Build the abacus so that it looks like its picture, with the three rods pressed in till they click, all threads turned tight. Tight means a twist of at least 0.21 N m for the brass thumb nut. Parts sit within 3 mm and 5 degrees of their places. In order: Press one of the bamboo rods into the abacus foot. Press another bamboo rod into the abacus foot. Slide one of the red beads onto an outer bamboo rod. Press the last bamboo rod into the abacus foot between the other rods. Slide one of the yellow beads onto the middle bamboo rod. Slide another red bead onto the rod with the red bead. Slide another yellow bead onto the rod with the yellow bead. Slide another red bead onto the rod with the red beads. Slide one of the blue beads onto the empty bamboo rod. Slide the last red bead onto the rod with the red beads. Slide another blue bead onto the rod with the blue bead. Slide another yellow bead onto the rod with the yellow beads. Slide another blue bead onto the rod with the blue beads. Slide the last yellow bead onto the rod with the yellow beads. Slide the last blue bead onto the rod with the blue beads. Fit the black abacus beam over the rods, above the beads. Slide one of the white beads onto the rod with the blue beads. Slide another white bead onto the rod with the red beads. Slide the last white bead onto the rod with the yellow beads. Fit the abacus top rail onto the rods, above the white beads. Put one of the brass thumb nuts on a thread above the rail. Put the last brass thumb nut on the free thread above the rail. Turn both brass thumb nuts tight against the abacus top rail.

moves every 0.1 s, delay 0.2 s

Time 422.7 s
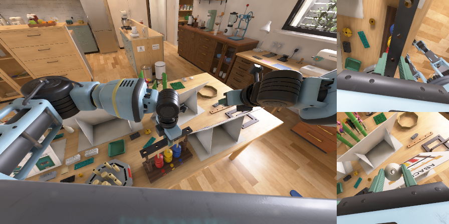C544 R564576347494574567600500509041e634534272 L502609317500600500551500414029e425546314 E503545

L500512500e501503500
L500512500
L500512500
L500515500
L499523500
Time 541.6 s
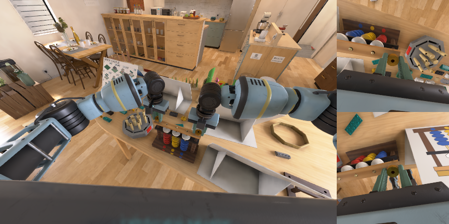C544 R538610330500600500592500461028e607544298 L489610350500600500410500544027e422564311 E503545

hold
R499500500
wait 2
R499504500 L500504500
R499507500500504500500 L500507500
R499506500500525500500e499501501 L500506500
R498503500500547500500e499500500 L500502500500504500500
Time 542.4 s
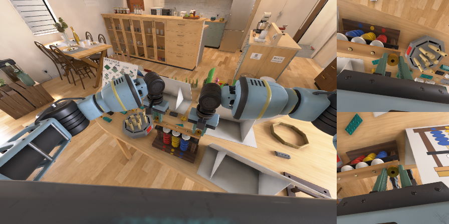C544 R538611330500600500592500461028e607544299 L489611350500600500410500543027e422564311 E503545

R498503500500557500500 L500502501500522500500
R498503500500559501500e500503500 L500502501500542500500
R498503500500560501500 L500502501500552500500
R498503500500560500500 L500502501500554500500
R498503500500559501500e500502500 L500502501500554500500e498493502
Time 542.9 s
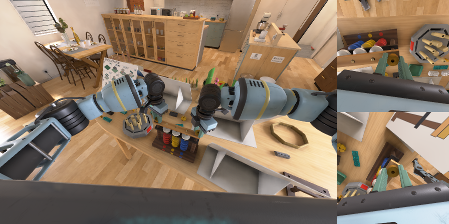C544 R538612330500600500527500404028e607544299 L488612350500600500435500576027e422564311 E503545

R498503499500560501500 L500502501500554500500
R498503500500561501500 L500502502499554500500
R498503500500560500500e499503500 L500502502499555500500
R498503500500560500500 L500502502500555500500
R498503500500560501500e500502500 L500502502500554500500
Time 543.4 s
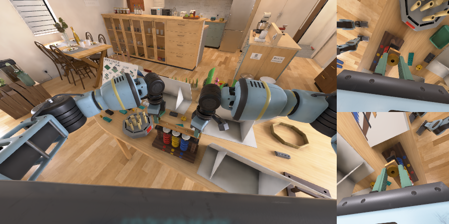C544 R538612330500600500427500432028e607545299 L488612351500600500527500596027e421560312 E503545

R498503500500560501500 L501502502500554500500
R498503500500560500500 L501502501500554500500e500494501
R498503500500560501500 L501502501499554500500
R497503500500559501500e500503500 L501502501499554500500
R498503500500560501500 L501502501500555500500
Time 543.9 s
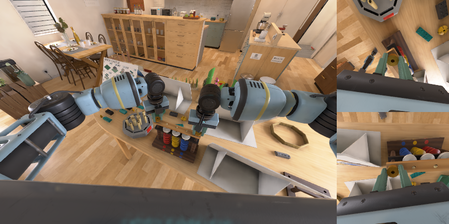C544 R538612330501600500406501535028e607546299 L489612351500600500596500529027e421558312 E503545

R498503500500560501500 L501502501500555500500
R498503500500559501500e499503500 L501502501500554500500
R498503500500556501500 L501502501500550500500
R498503500500536500500 L501502501500532500500
L500502501500512500500
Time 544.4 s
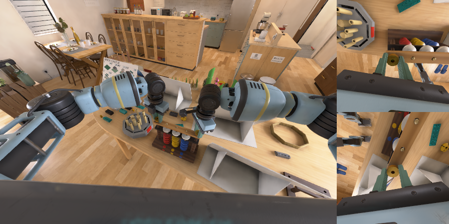C544 R538612330500600500488500599028e607548299 L489612351500600500577500436027e421556313 E503545

R498503500500502501500
hold
R498503500500500501510 L500502501500500500511
hold
hold
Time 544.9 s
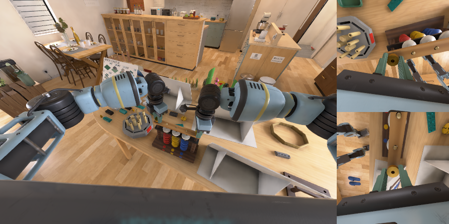C544 R538612330500600500509500600030e607548299 L489612351500600500563500422027e421556313 E503545

hold
R501500500500497500500 L501500499500497500500
R501499500500477500500 L500498499500477500500e500497500
R501498500500455500500 L499497499500455500500
R501498500500444500500e500494500 L499497499500444500500
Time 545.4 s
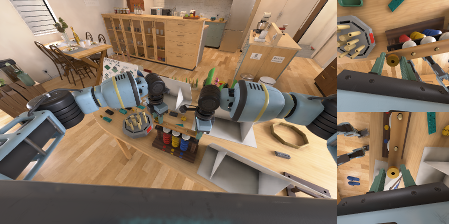C544 R538612330500600500503500600038e607548298 L489612351500600500568500426038e421556313 E503545

R501500499500442500500 L499500499500441500500
R500500500500441500500 L499500500500441500500
R500501500500440500500 L500501500500441500500e500503500
R500500500500440500500e499496501 L500501500500440500500
R500500500500441499500 L500500500500440500500
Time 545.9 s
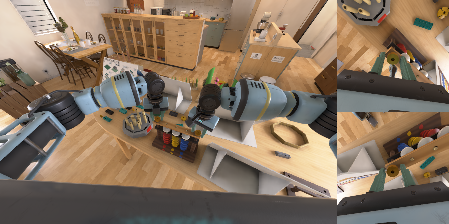C544 R538612330500600500415500553038e607547298 L489611350500600500598500521038e421557312 E503545

R500500500500441499500 L500500500500441500500
R500501500500441500500 L500501500500441500500
R500500500500440500500e500497500 L500500500500440500500e501504500
R500500500500440500500 L500501500500441500500
R500500500500440500500 L500501500500441500500
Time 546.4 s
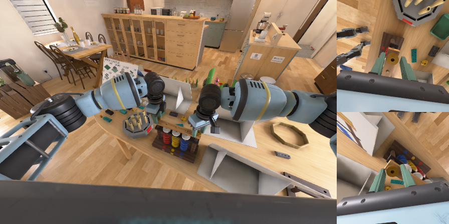C544 R538612330500600500415500448038e607546298 L489611350500600501524499597038e421560312 E503545

R500501500500441500500e500498500 L500501500500440500500
R500500500500441500500 L500500500500440500500
R500500500500440500500 L500500499500441500500e502505499
R500501500500440500500 L500501500500441500500
R500500500500441500500e499497501 L500500500500441500500
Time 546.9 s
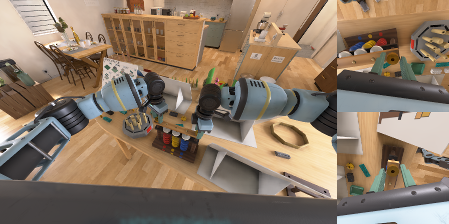C544 R538612330500600500509500400038e607545298 L489611350500600500424500565038e422563311 E503545

R500500500500441500500 L500501500500440500500
R500500500500440500500 L500500500500440500500e502506499
R500500500500440500500 L500500500500440500500
R500500500500440500500e500497500 L500500500500440500500
R500501500500440500500 L500501499500440500500
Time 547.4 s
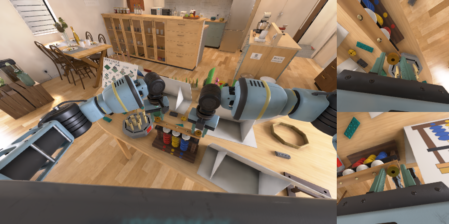C544 R538612330500600500593500463038e607544298 L489611350500600500408500462038e423567310 E503545

R500500500501440500500 L500500500500441500500
R500500500500440500500e500498500 L500501500500441501500e504508498
R500500500500444500461 L500500500500443501462
R500500500500463500500 L500500500500463500500
L500500500501485500500
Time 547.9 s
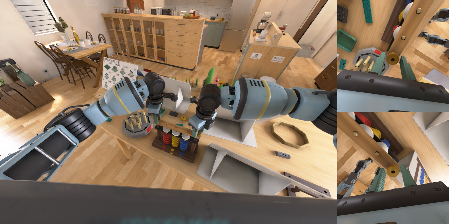C544 R538612330500600500574500567036e607543299 L489611350500600500493500400038e425572309 E503545

hold
R500501499500503500500 L500501500500503500500
R500501499500522500500 L500501500500523500500
R500501499500545500500e500500500 L500501500500545500500
R500501499500557501500 L500501500500557500500
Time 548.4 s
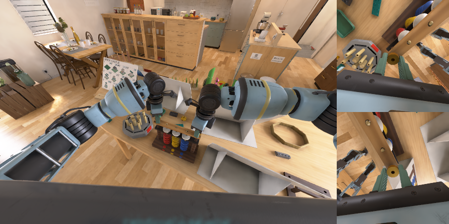C544 R538612330500600500562500579029e607543299 L489611350500600500511500401028e426573309 E503545

R500501499500560501500 L500501500500560500500
R500501499499561500500e500500500 L500501500499560500500e496488503
R499501499499561500500 L500501500499559500500
R499501499500560500500 L500501500500559500500
R499501499500560501500e500501500 L500501500500560500500
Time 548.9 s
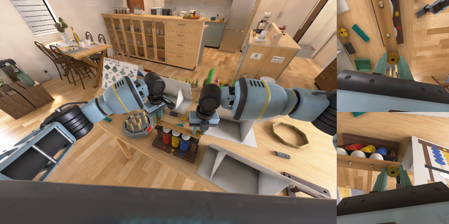C544 R538612330500600500599500486029e607544299 L489611350500600500419500441028e424568310 E503545

R499501499500560501500 L500501500499560500500
R499501499500560500500 L500500500499560500500
R498501499500561501500e500502500 L500500500500560500500e498491502
R498501500500561501500 L500500500500559500500
R498501500500561500500 L500500500500560500500
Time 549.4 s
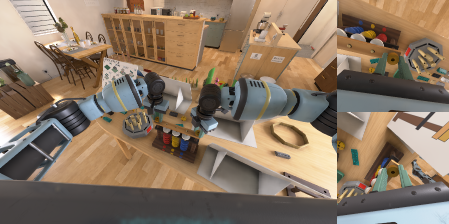C544 R538612330501600500532500405029e607545298 L489611350500600500411500546028e422564311 E503545

R498501500500560500500e500501500 L500500500500559500500
R498501500500560501500 L500500500499560500500
R498501500500560500500 L500500500499560500500e499492502
R499501501500560500500 L500500500500559500500
R499501501501561500500e500501500 L500500500500559499500
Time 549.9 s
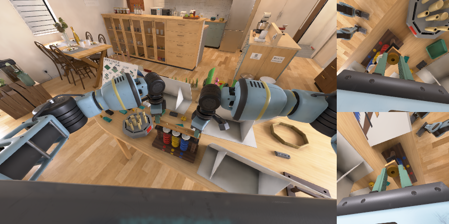C544 R538612330500600500429500429029e607545298 L489611350500600500502500600028e422561312 E503545

R499501501501560500500 L500500500499560500500
R499501501501560500500 L500500500500560500500
R499501501500561500500e500501500 L500500501500560500500
R499501501500561500500 L500500501499560500500
R500501501500560500500 L500500501500559500500e499493501
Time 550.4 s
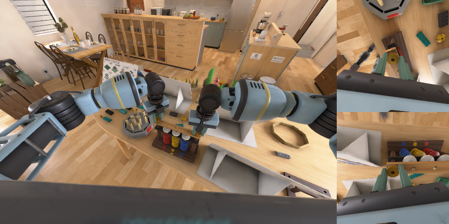C544 R538612329500600500405500531029e607547298 L489611350500600500590500543028e421558312 E503545

R500501501500560500500 L500500500500560500500
R500501501500560500500e500501500 L500500500500559500500
R500501500500557500500 L500500500500557500500
R500501500500538500500 L500500500499538500500
R500501500500515500500 L500500500499515500500
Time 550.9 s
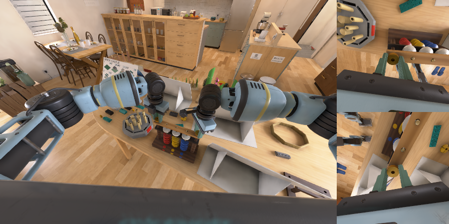C544 R538612330500600500486500599029e607547298 L489611350500600500579500439027e421555312 E503545

hold
hold
R500501500500500500510 L500500500500500500511
R500501500500500500509
R500500500
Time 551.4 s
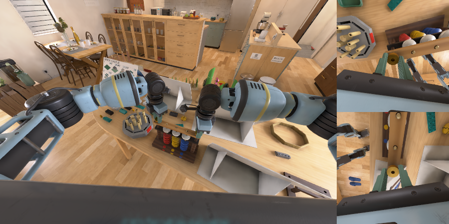C544 R538612330500600500509500600030e607548298 L489611350500600500563500422027e421555313 E503545

hold
R500500500500497500500 L500500500500497500500
R500500500500477500500 L500500500500478500500
R500500500500455500500e499496500 L500501500500455500500e500501500
R500500500500444500500 L500501500500443500500
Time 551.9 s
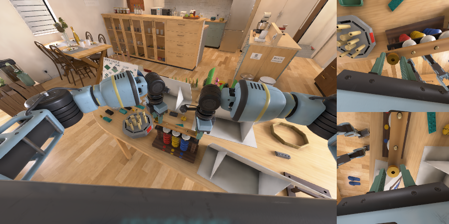C544 R538612329500600500503500600038e607548298 L489611350500600500567500426038e421555312 E503545

R500500500500441500500 L500500500500441500500
R500501500500440500500e500498500 L500501500500441500500
R500500500500440500500 L500500500500440500500
R500499500500440500500 L500500500500440500500e500502500
R500500500500441500500 L500501499500441500500
